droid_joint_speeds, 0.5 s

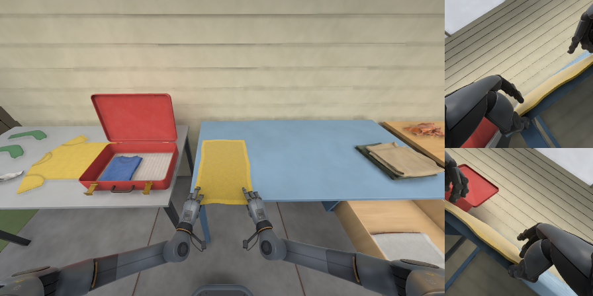R joints 16 49 -78 87 -83 -59 140, 486 -123 832, 75 14 -65, 63 13 76, 44, tips 17 21 124, 29 101 125, 6 62 125, -14 62 121. L joints 13 46 -74 86 -85 -59 139, 483 108 830, 75 -14 -64, -63 9 -77, 49, tips 17 -21 124, 25 -68 125, 6 -104 125, -14 -60 121. Torso joints 747. Base. Head 0 43. Camera 133 0 1507, 73 0 -68, 0 -100 0

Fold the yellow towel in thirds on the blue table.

[-0.01, 0.01, 0.00, 0.01, 0.00, 0.00, 0.00, 0.67, 0.000, 0.012, 0.000, 0.000, 0.000, 0.000, 0.000, -0.015, 0.000, 0.001, -0.015, 0.000, -0.01, 0.01, 0.00, 0.01, -0.01, -0.01, 0.00, 0.61, -0.001, -0.011, 0.000, -0.002, 0.018, 0.000, 0.000, 0.000, 0.000, 0.001, 0.015, 0.000, 0.000, 0.000, 0.000, 0.000, 0.00, 0.00]
